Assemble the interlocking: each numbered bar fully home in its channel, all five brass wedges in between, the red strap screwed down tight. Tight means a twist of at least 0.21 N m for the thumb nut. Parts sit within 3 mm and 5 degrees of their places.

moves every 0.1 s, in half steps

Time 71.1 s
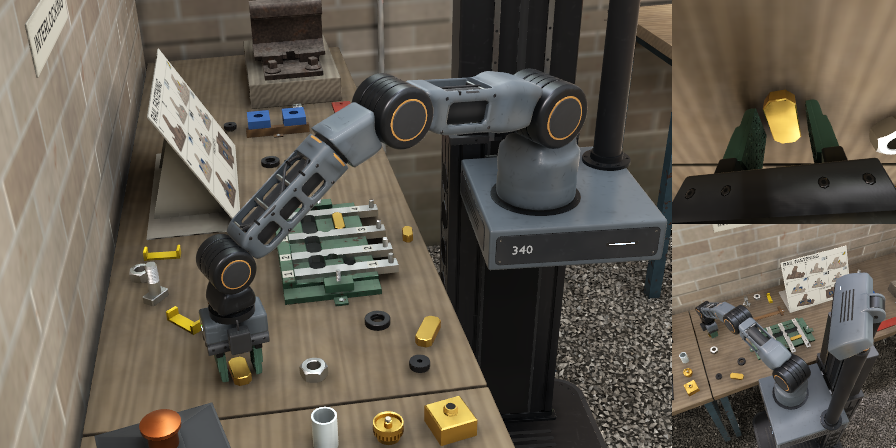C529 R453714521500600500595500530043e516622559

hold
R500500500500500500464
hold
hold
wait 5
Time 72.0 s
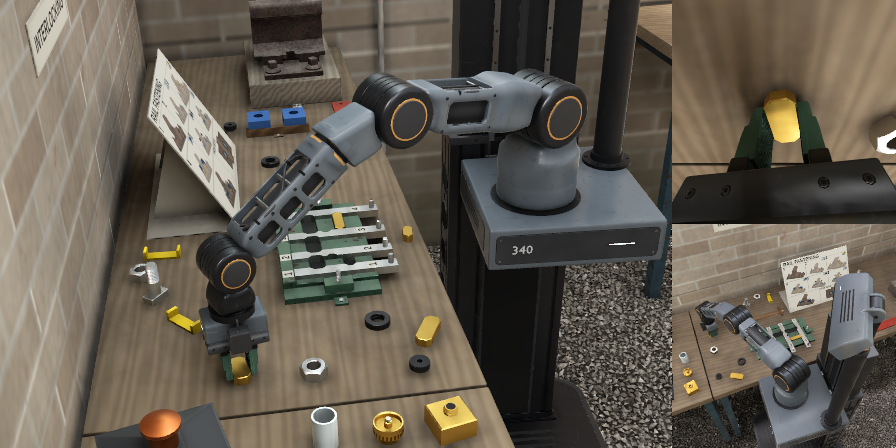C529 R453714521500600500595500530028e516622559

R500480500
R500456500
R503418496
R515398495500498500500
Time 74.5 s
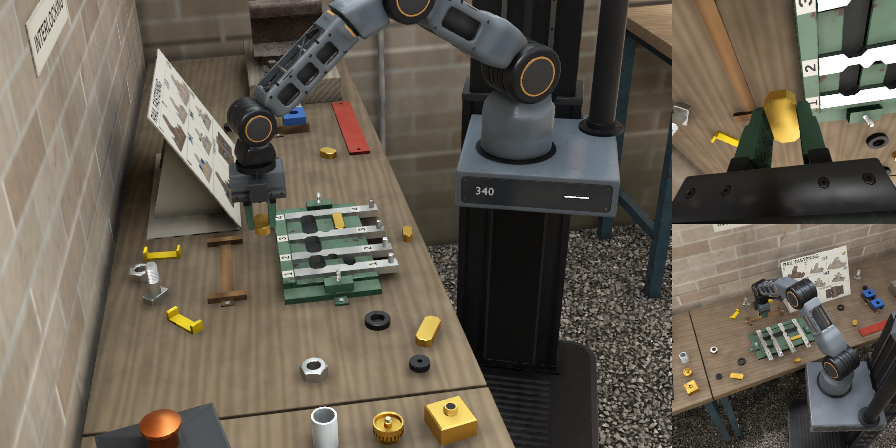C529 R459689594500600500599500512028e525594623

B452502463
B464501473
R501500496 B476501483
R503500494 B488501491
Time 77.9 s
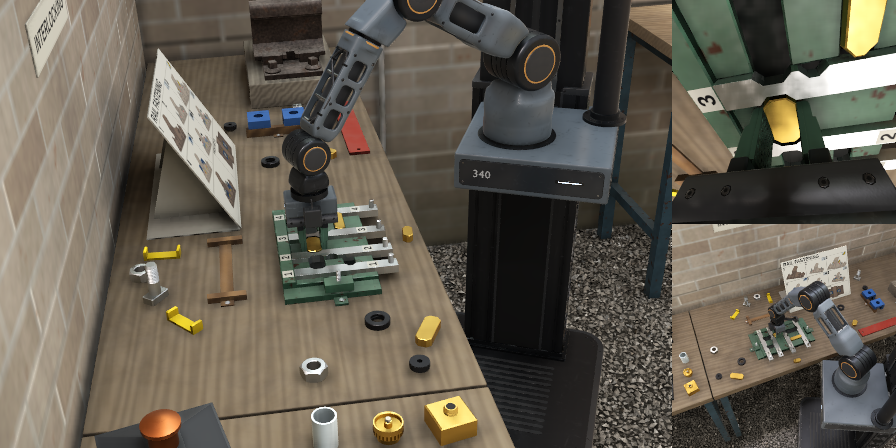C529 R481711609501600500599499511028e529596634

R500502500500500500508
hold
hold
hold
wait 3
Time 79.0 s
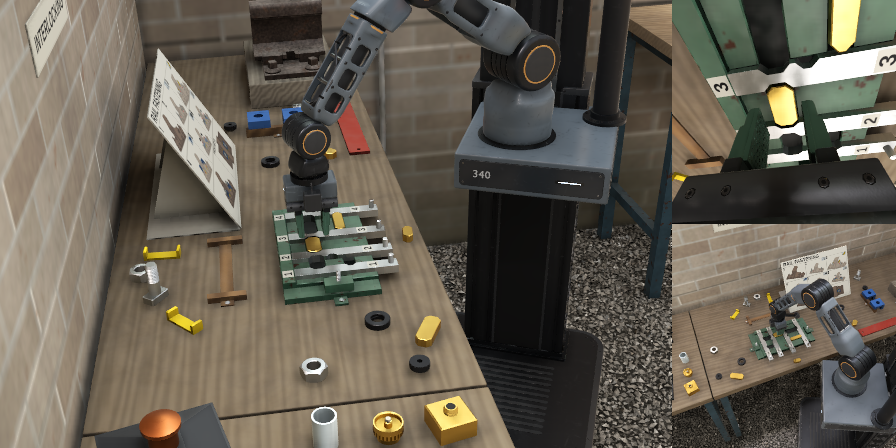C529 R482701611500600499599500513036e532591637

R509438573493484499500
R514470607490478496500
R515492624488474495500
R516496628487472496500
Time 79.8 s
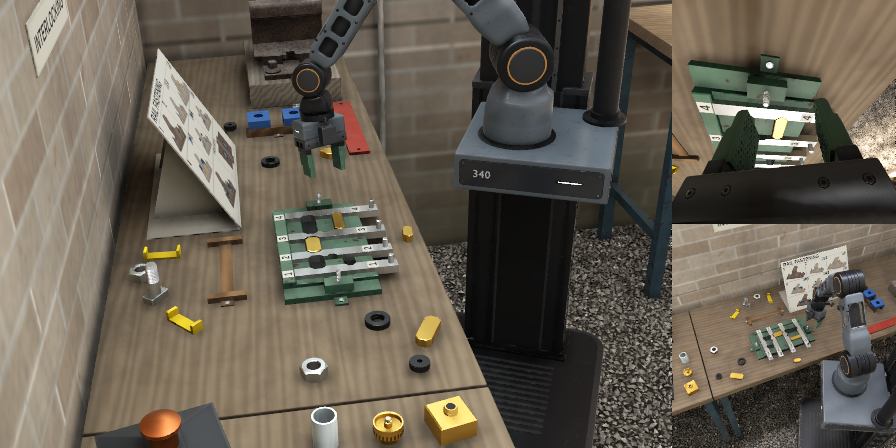C529 R488694659508598484588500548058e537580664

R516498628490472493500
R516498631491472492500
R518498629491472492500
R518500629490470491500
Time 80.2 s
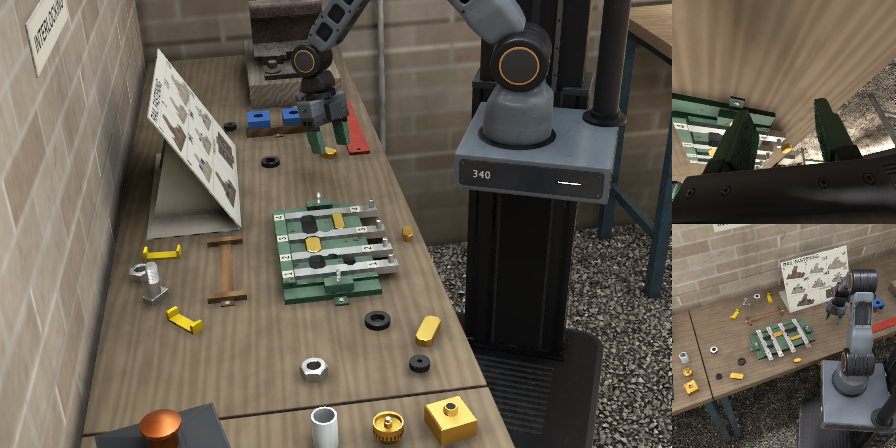C529 R491694686517596479576501564058e537582679

R518508629491472489500
R516516625492472490500
R514524610494476492500
R511528589495480493500
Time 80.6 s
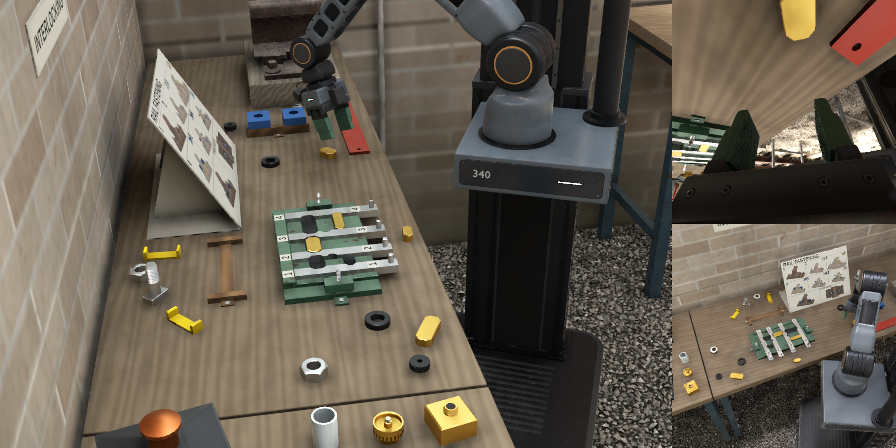C529 R494697708526594477565501576058e534589693

R507524563498486493500
R505518542500490497500
R501508520
R500504506501498499500
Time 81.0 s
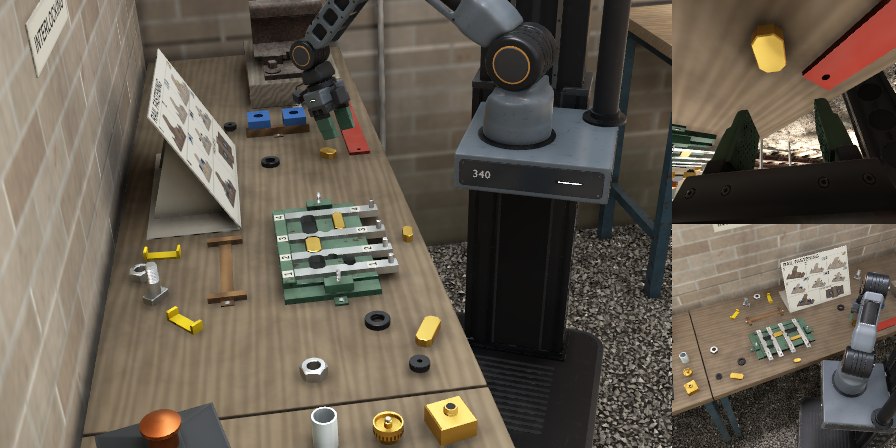C529 R495700718530593478559501581058e533595698

hold
hold
R492508503500504500484
R483520506500506500500
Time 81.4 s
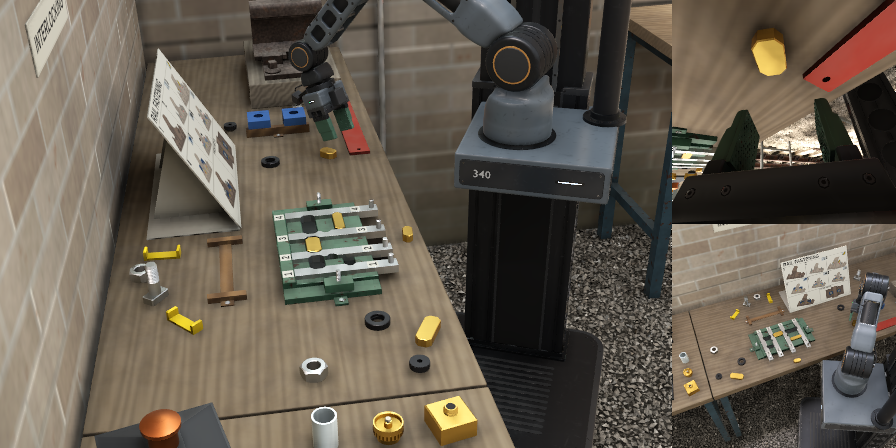C529 R495701718530593478559500580058e532596698

R476532511500508500500
R476536511500508500500
R482536508501506501500
R489532506501504501500
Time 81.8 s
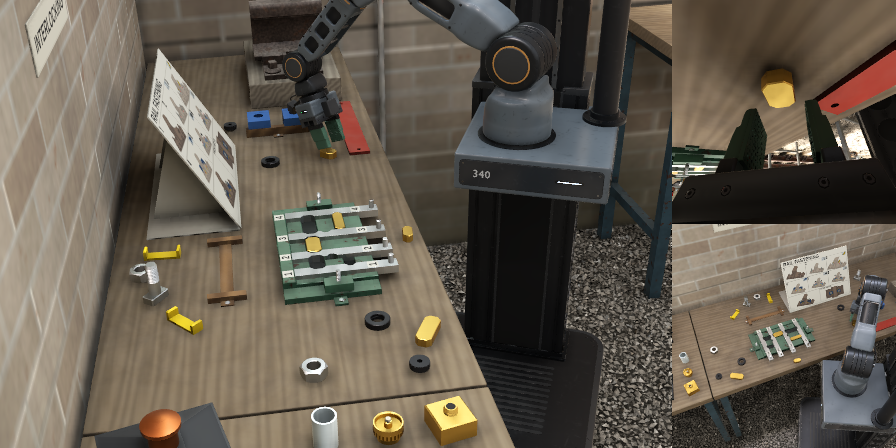C529 R490709720529593476564500577042e528603701

R496526502
R497520500
R499512499
hold
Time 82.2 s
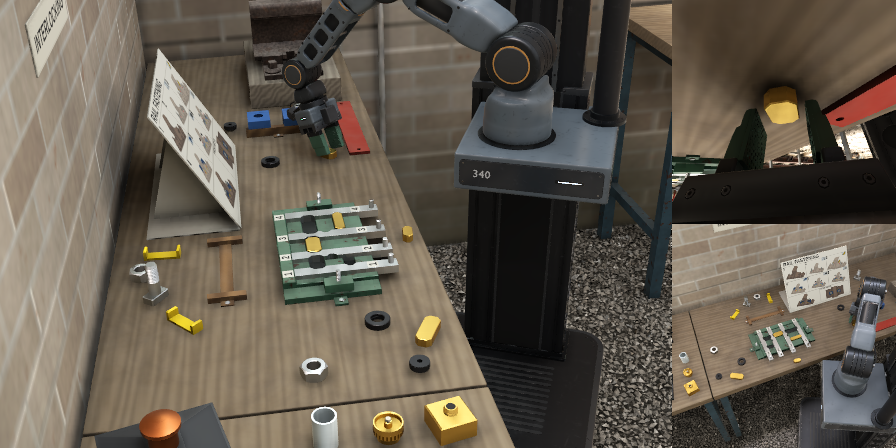C529 R490712721529593476564500577042e527606702

hold
R501500501500500500460
R501500501500500500460
R500500500500500500460
R501500499500500500462
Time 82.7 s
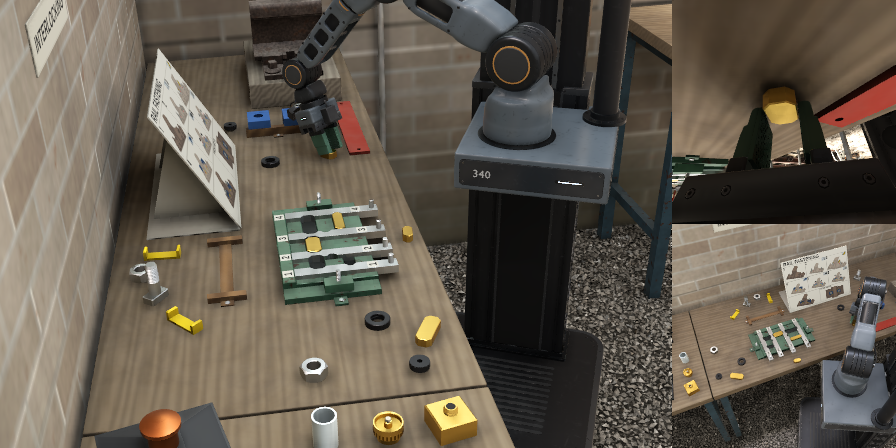C529 R490712721529593476564500577029e527606702

hold
R500500500
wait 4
R500482500
R500460500
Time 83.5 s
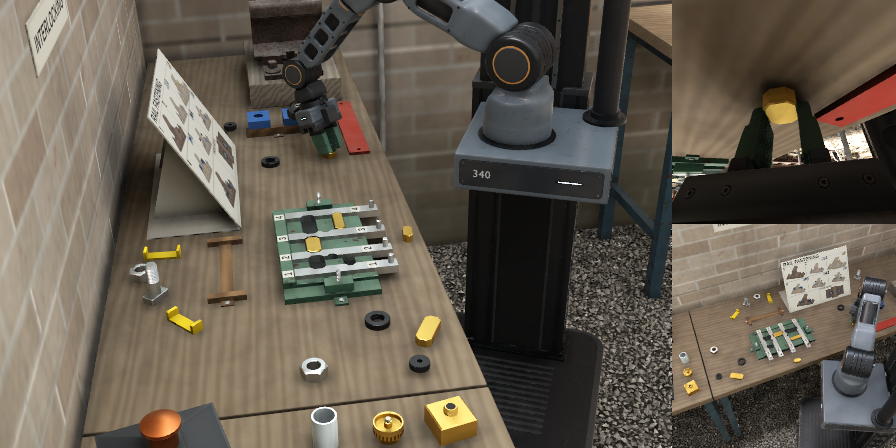C529 R490712721529593476564500577027e527606702

R500430494500498500500
R499414483500492500500
R499426448500472500500
R498450412499450499500
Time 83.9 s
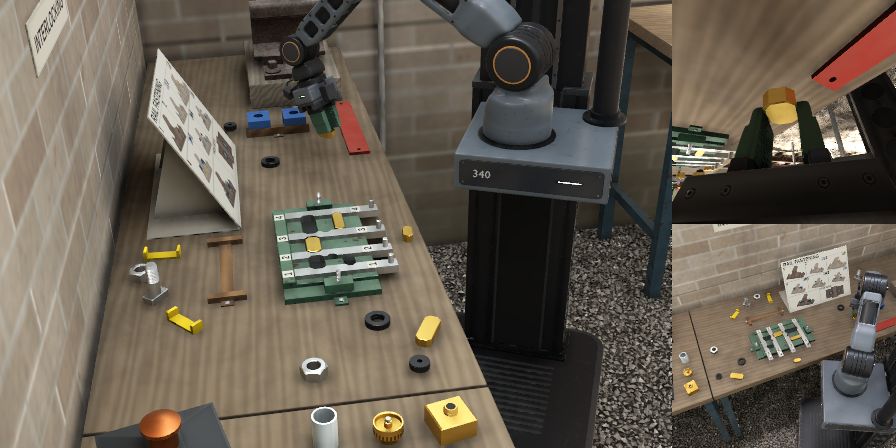C529 R490696716530593479557500582027e531595696

R497476387499438499500
R496492383499436499500
R495500380500434500500
R495500377500432500500
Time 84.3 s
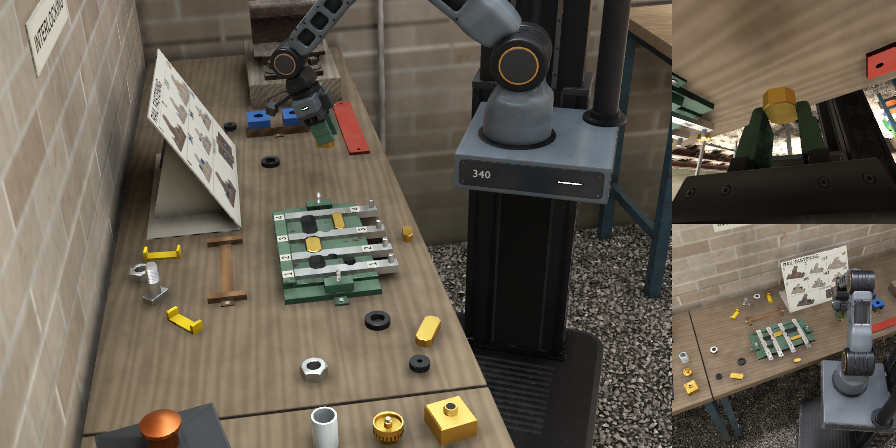C529 R489694692537593495515500599027e530589680

R494498379500434500500
R493498380499436499500
R493500380499434499500
R491500379500434500500
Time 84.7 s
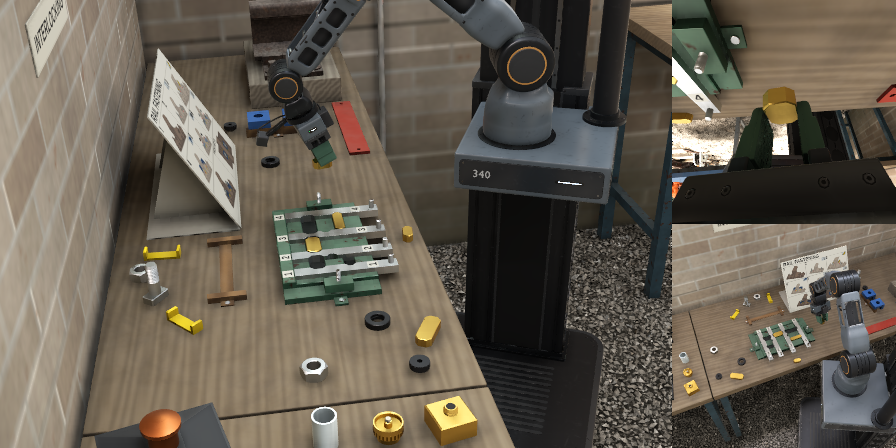C529 R488694667536593513467500594027e530587663

R491500379499434501500
R491500379497434500500
R491500379499434499500
R490498377500434500500
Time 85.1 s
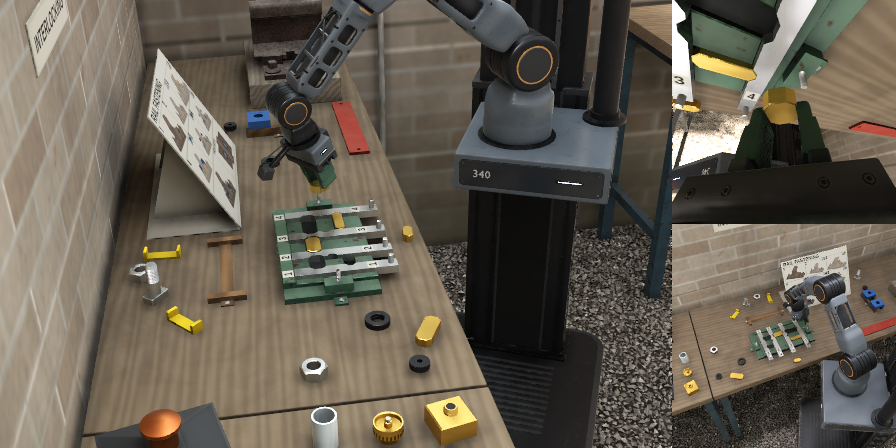C529 R487694644527593526431500572027e531588647

R491498379500434500500
R491500379500434500500
R490506380499436501500
R490512383497438500500
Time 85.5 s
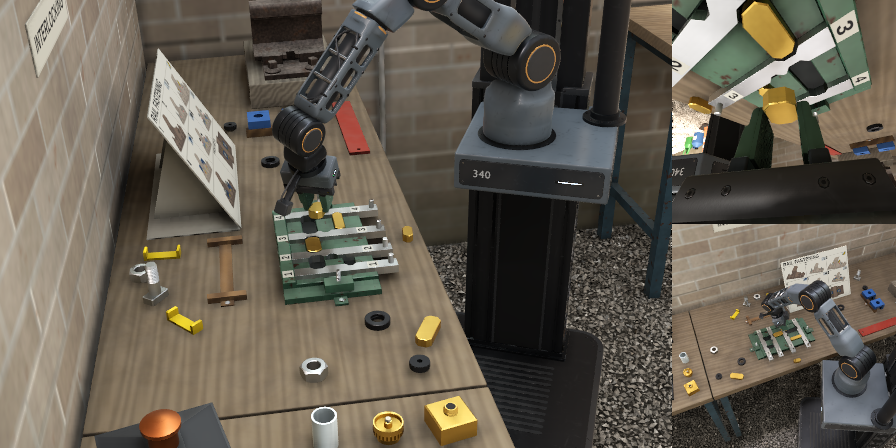C529 R485694616510593537404500527027e534592632

R490516394499444499500
R493516415500456500500
R494514441499470501500
R497510462499480501500
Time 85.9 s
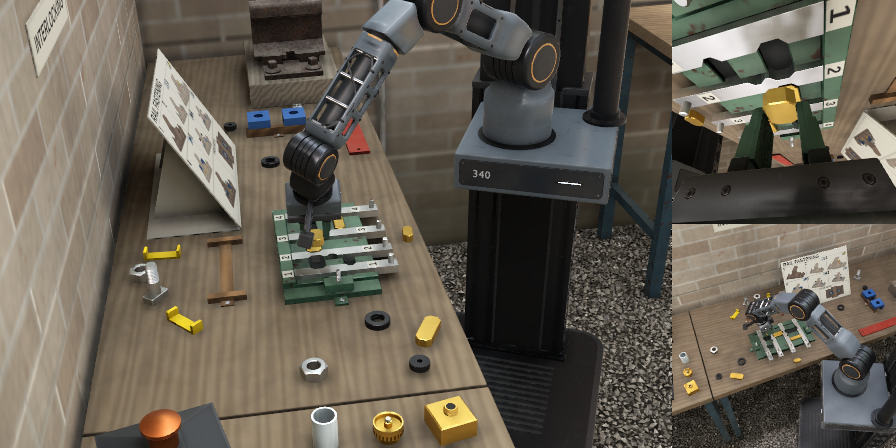C529 R483697597498593538400500493027e536599622

R496504483500490500500
R498500496
hold
hold
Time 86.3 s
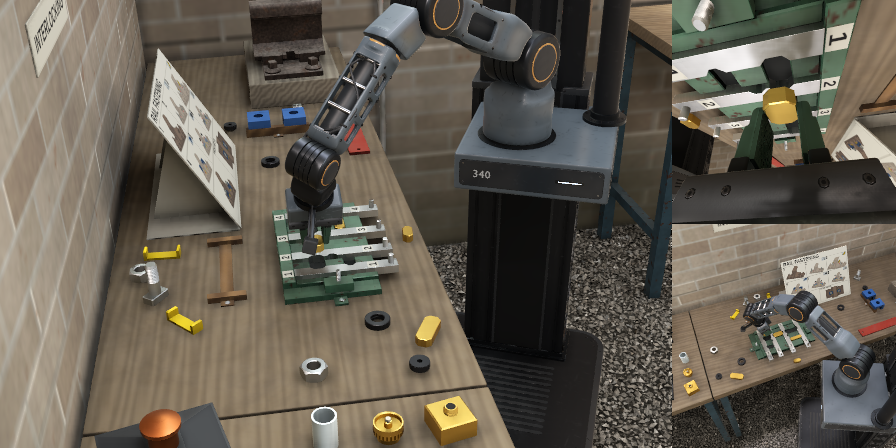C529 R483698595496593537401500489027e536600621

R500514500
R501528499
R501534499
R501530499
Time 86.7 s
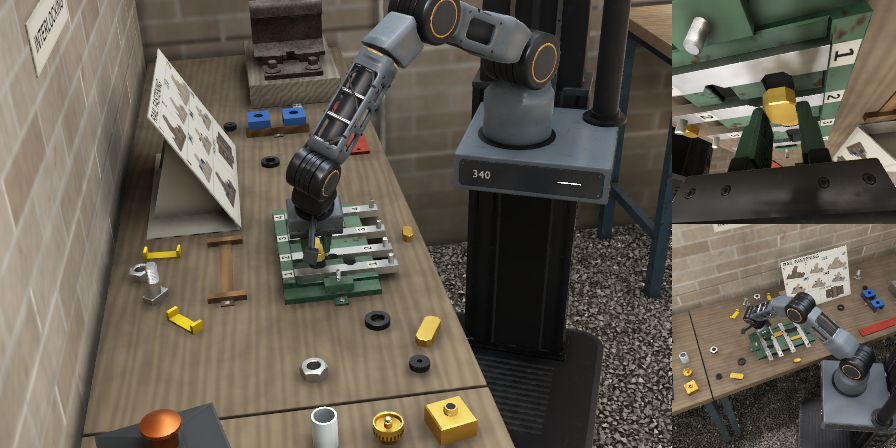C529 R483703595496593538401500489027e535603619

R503528500
R501526499
R500522500
R500518500
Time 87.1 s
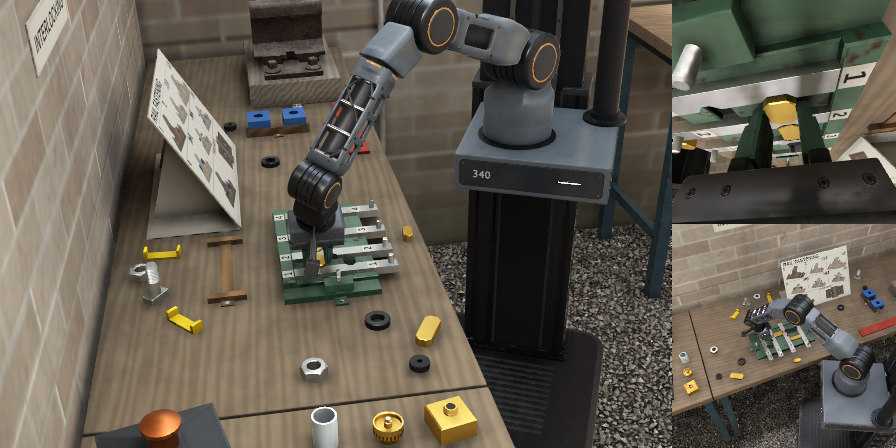C529 R483708595496593538401500489027e533606618

R500510500
R500504500
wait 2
R500502500500498500510
R500502500500498500509
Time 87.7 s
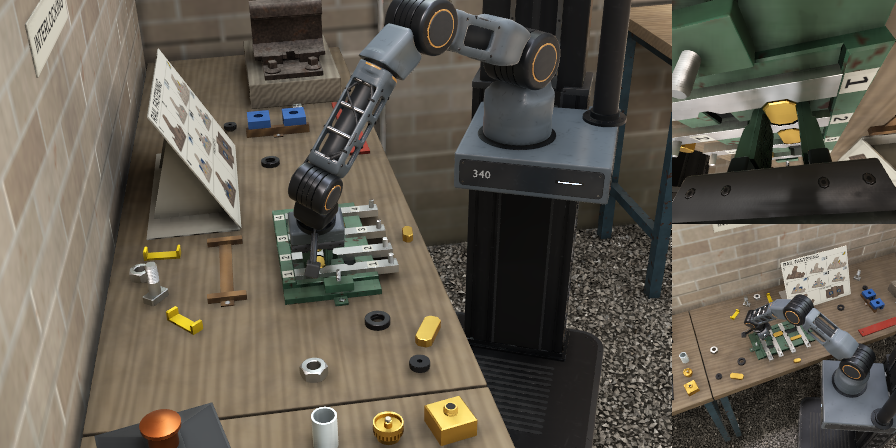C529 R483710595495593537401500488027e533607618

hold
hold
hold
hold
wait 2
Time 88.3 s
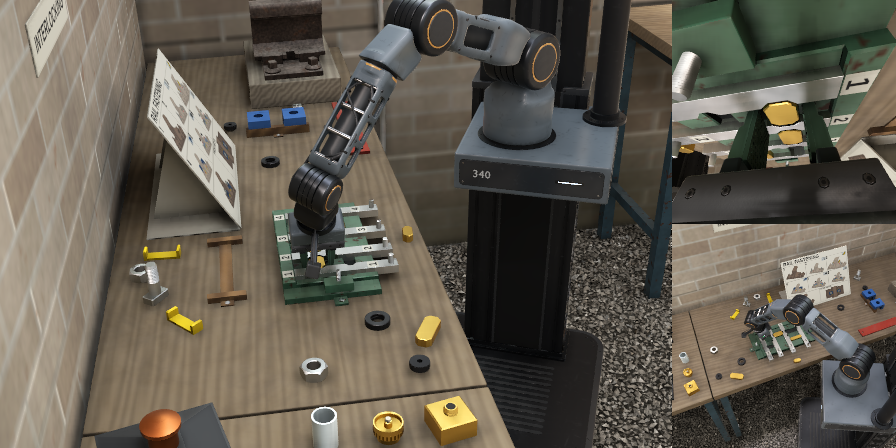C529 R483710595496593537401500488036e533607618

R500480500
R501456501500502500500
R505426507500504500500
R515414516500506500514
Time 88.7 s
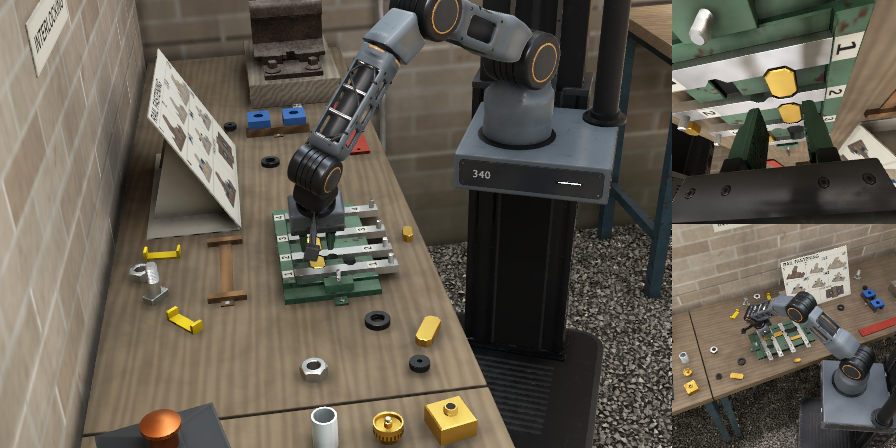C529 R484699596496593537401500490036e535602620

R549438541500512500500
R584476568500516500500
R606498583500514500500
R609502580500512500500
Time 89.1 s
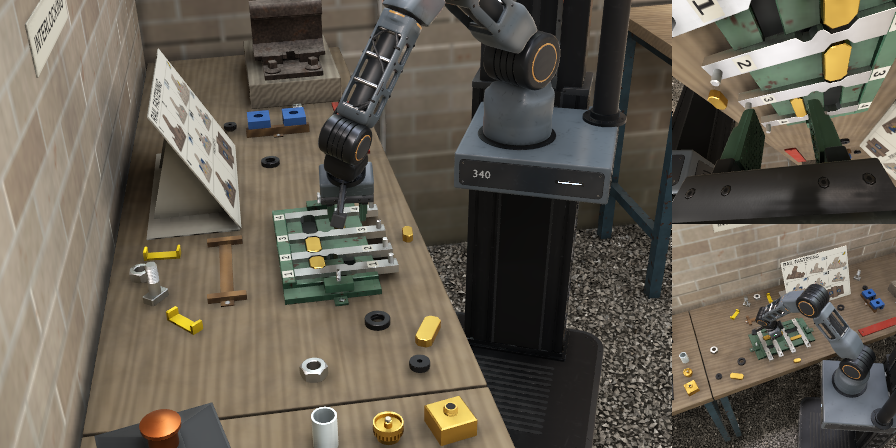C529 R501694609499593537400499499050e544586627

R613508578501510499500
R610514575501508499500
R597524566
R576530553500504500500
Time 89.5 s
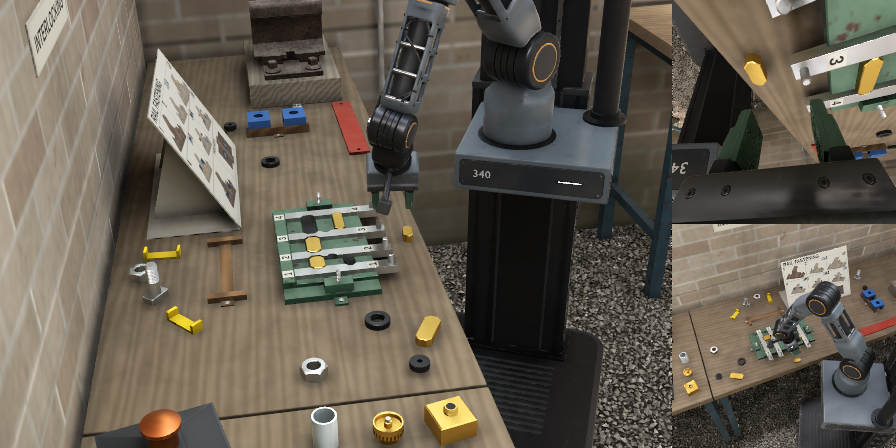C529 R522697624501593537400499504050e552577633

R556528537500504497500
R537520525
R516508512
hold
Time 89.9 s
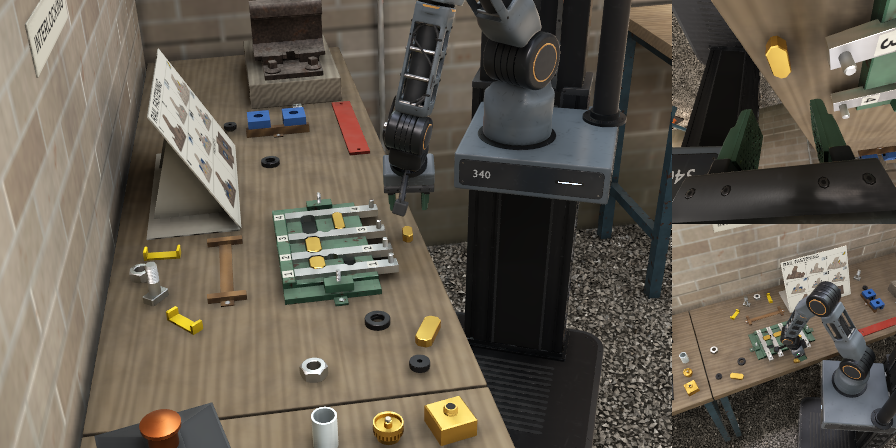C529 R529700629503593537400501506050e553577633

R500500500
hold
R499504499500500500484
R498518493
R495534487500498500500
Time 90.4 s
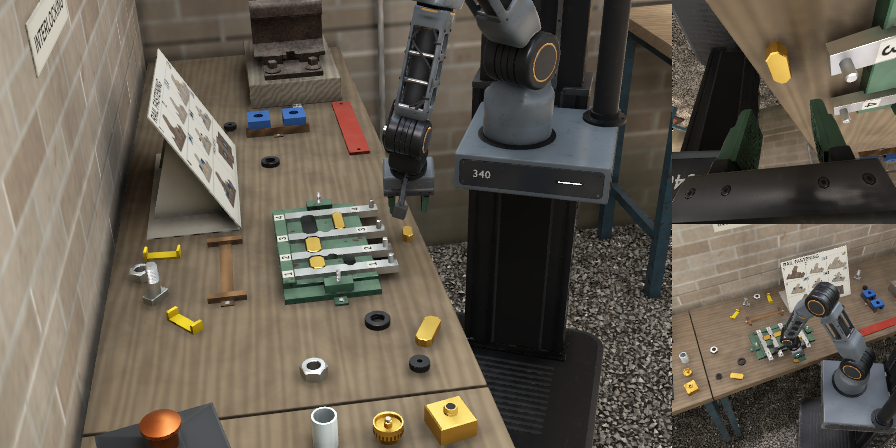C529 R529703628503593537400501506046e552578632

R495542487500496500500
R495542490
R498536496499498501500
R500530497
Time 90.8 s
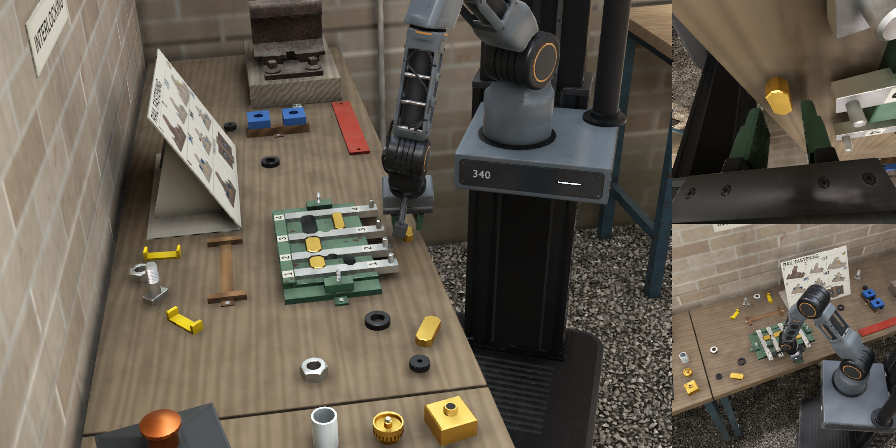C529 R528711626502593537400500504034e547584627

R501516499
R500506500
hold
R500500500500500500466
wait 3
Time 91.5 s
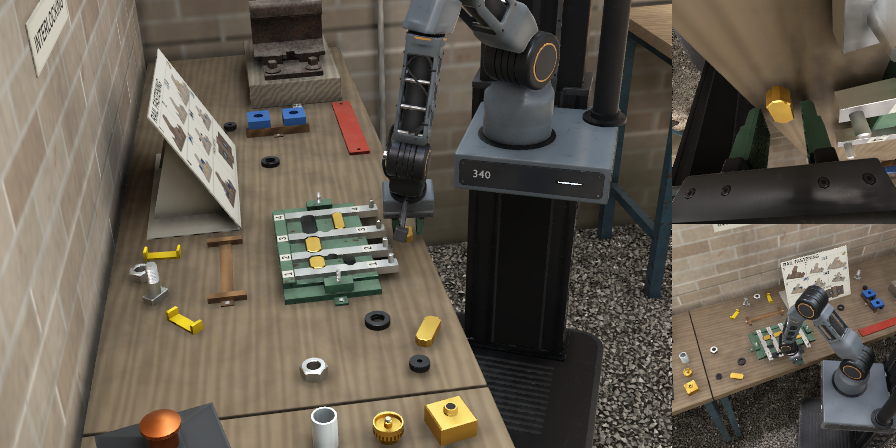C529 R528713626501593537400500503034e546586626

hold
hold
hold
hold
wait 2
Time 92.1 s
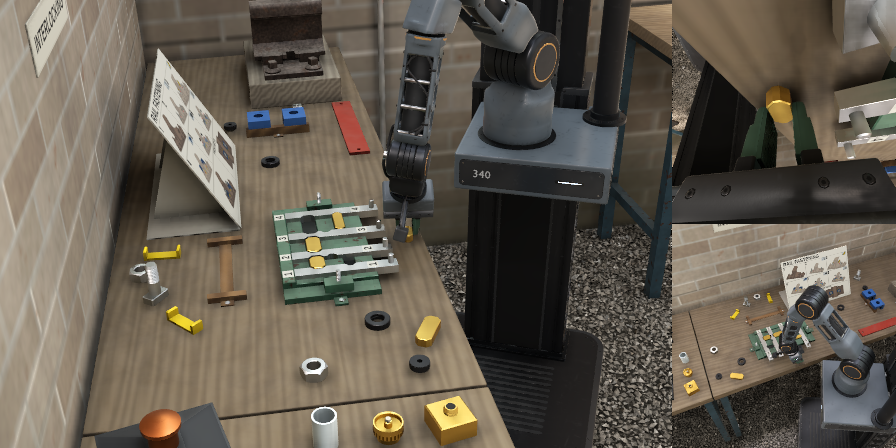C529 R528713626501593537400500503019e546586626

R500480500
R499458499
R494426495
R484410485500498500500
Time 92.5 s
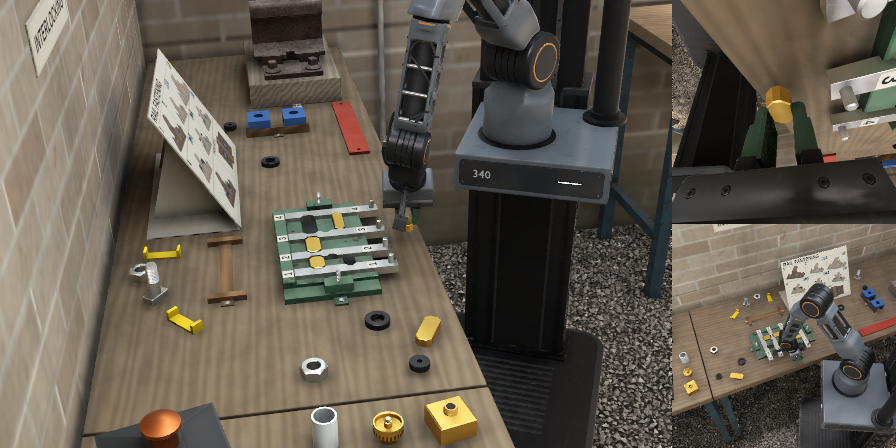C529 R528707626501593537400500503019e551580630

R457426458500494500500
R427456429501490499500
R409490410501488499500
R409506410500486500500
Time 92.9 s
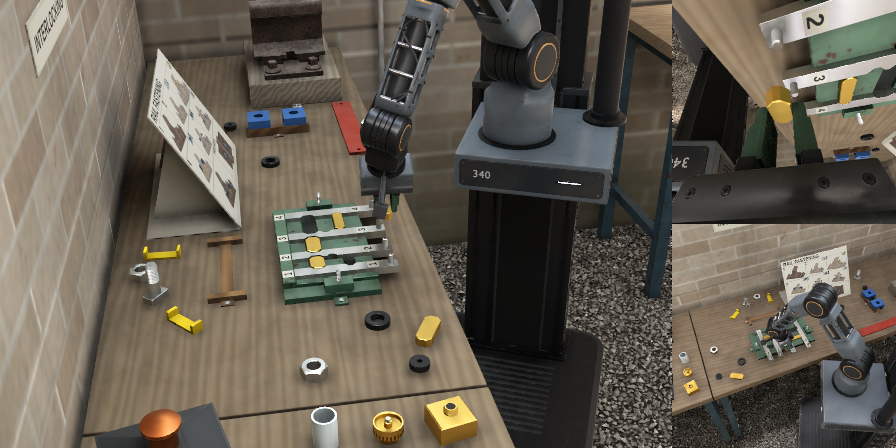C529 R514694613500593537400501497019e551580630

R420516422500488503500
R433520434500490503500
R451518453499492501500
R469512469
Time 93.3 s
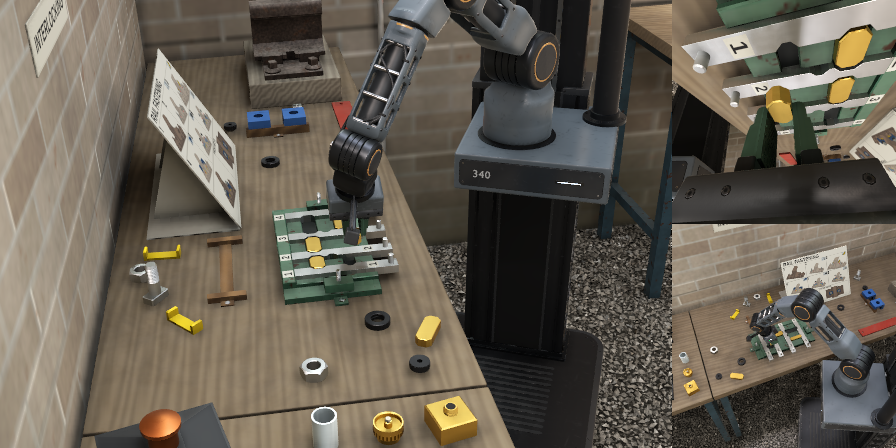C529 R500697598496593538401500490019e544590622

R484506485500498500500
hold
hold
hold
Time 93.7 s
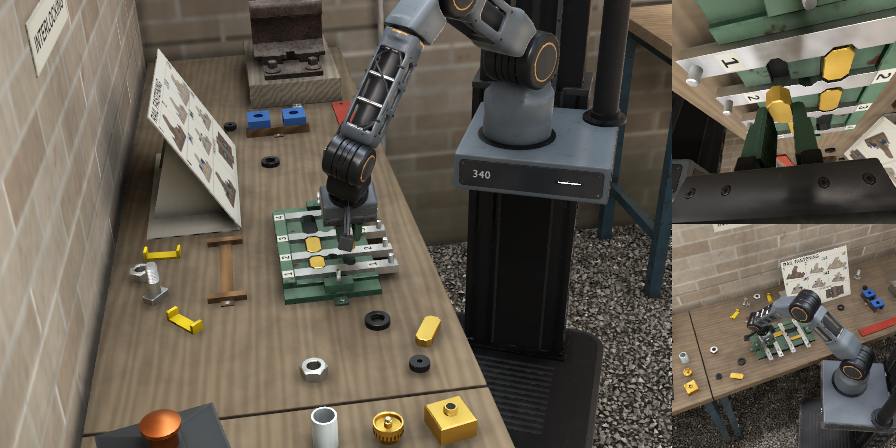C529 R498698597496593538401500489019e543592621

R500514500499500501500
R500528500
R501536501
R500532500499498501500
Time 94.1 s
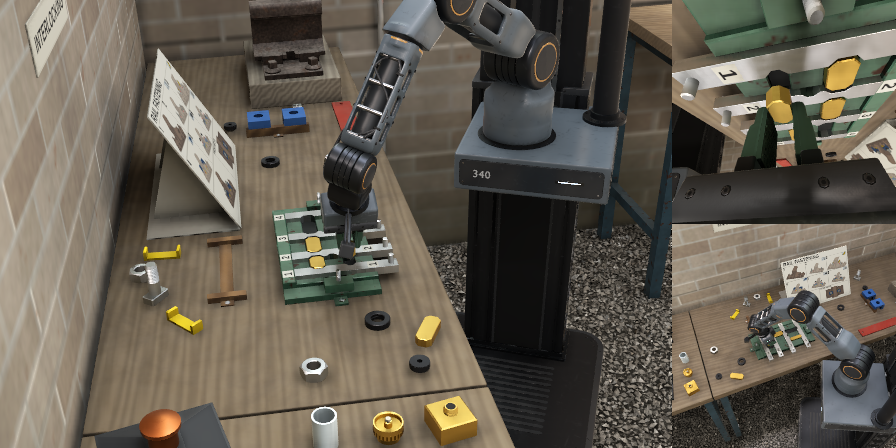C529 R498703597496593537401500489019e542595619

R500528500
R500524500
R500522500
R500520500
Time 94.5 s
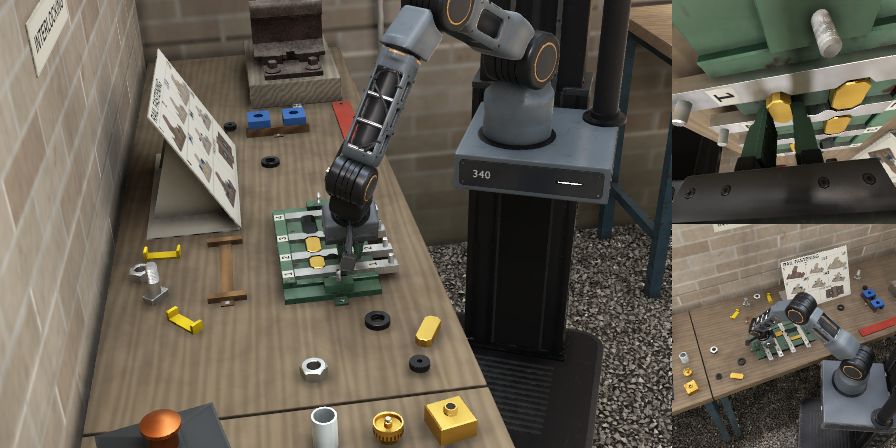C529 R498708597495593537401499488019e540598618

R500512500
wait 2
R500502500500500500510
R500502500500500500509
hold
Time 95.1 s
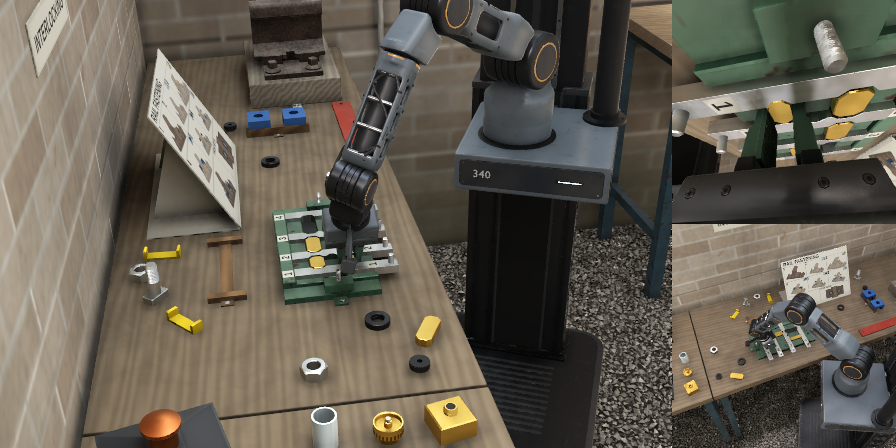C529 R498710597495593537401499488019e540599617

hold
hold
hold
hold
hold
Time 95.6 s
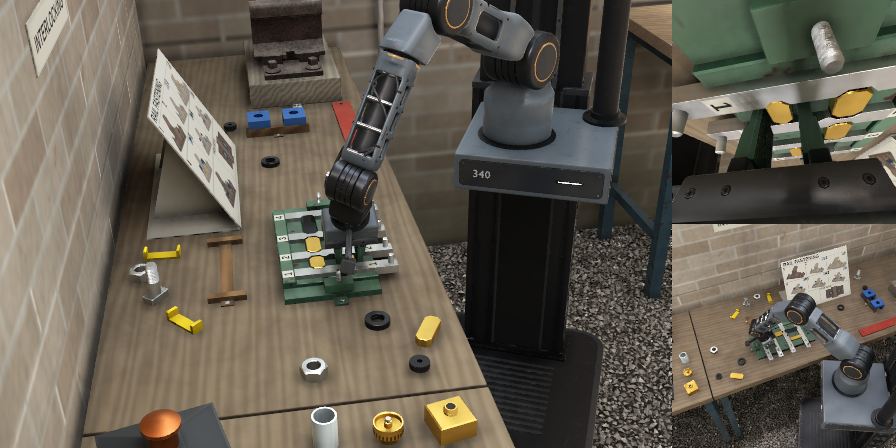C529 R498710597495593537401499488028e540599617

R503482500
R504460498
R509432487497504500500
R521420471493510499530
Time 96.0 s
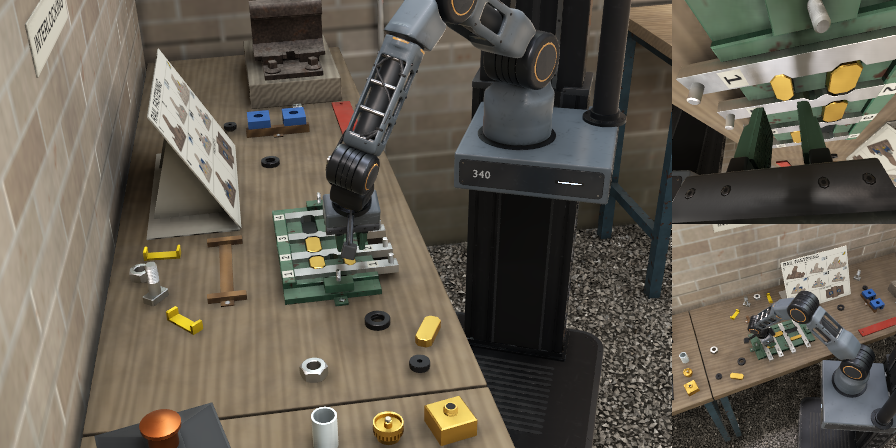C529 R500700595495593535401499490028e542594619

R546440437486520498500
R569476409480530498500
R578500393476534500500
R578506390475536501500
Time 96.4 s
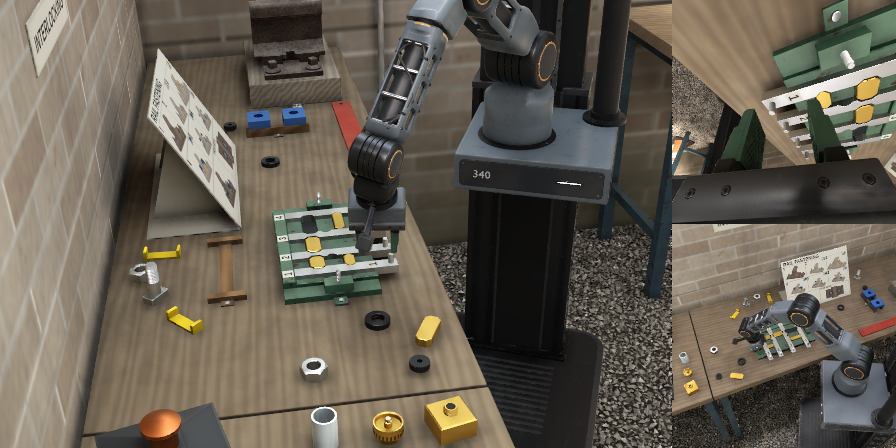C529 R511695579501597524400499507045e550590617

R578514390473536503500
R575522393475534504500
R567528405479530505500
R556530421482526505500
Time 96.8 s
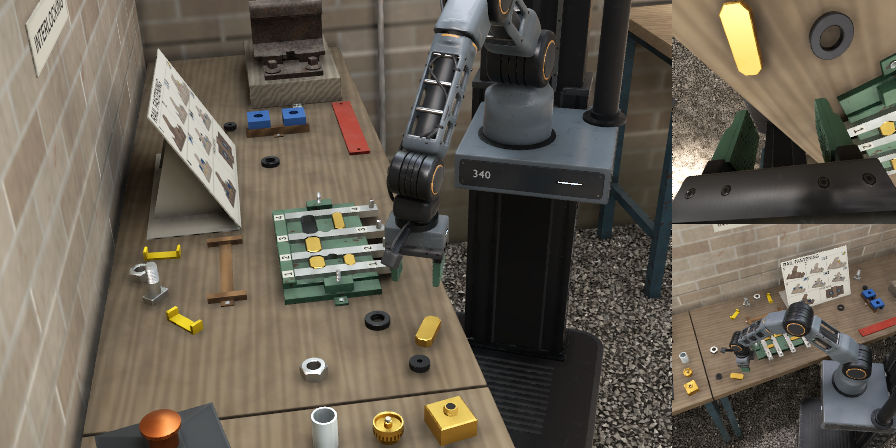C529 R528699556501600506406499533058e557592610

R537528444486518504500
R524520465490512502500
R510510482
hold
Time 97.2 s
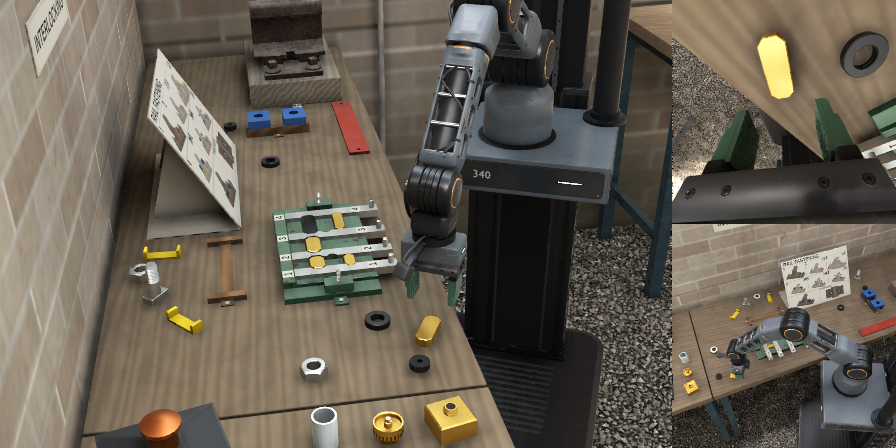C529 R533702549500600500408500540058e559595606

R500500500499500501500
hold
R500500500
R499502499500500500484
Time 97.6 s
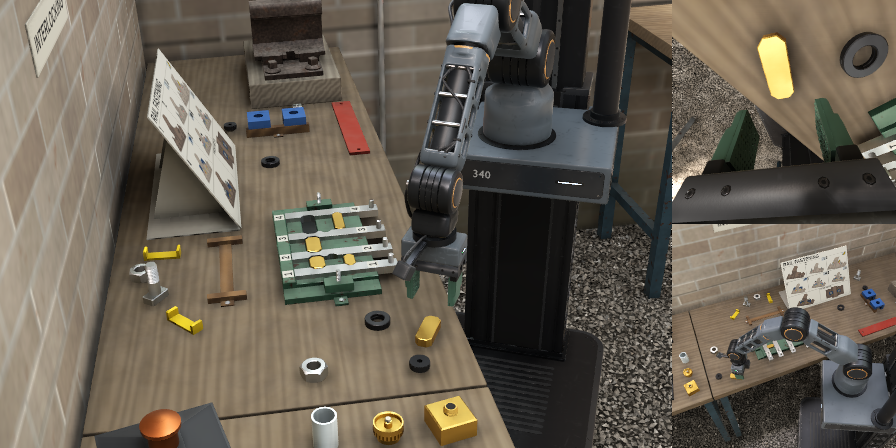C529 R533702549500600500408500540058e559595606

R495510490
R493520481
R490530472500498500500
R488536468
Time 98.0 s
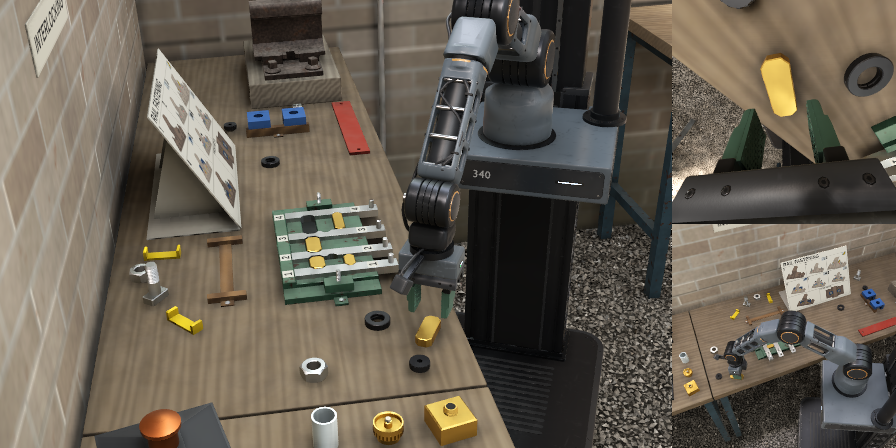C529 R531707545500600500408500539042e558600604

R492534476
R494530486
R497526494
R499522499
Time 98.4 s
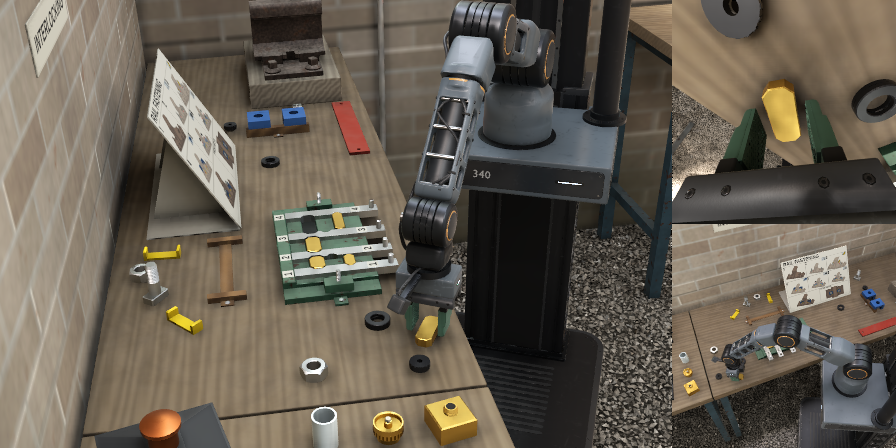C529 R530713542500600500408500539042e557607600

R500514500
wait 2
R500498500500500500460
R500500500500500500460
R500500500500500500460
